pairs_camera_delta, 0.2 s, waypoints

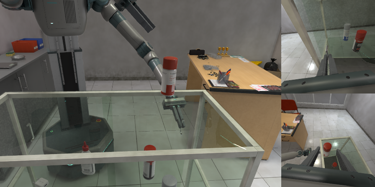R 38 -262 735, 68 71 17, -21 41 -89, 70. L 222 173 1004, 19 82 -54, -97 8 -22, 7. Camera 1233, 2 -91 -42

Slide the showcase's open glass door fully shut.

R: position x=+1 y=+0 z=+1 rotation rx=+0.2 ry=-0.1 rz=-0.1 | L: position x=+25 y=-1 z=+1 rotation rx=-0.7 ry=-0.2 rz=-0.8 grip=-7
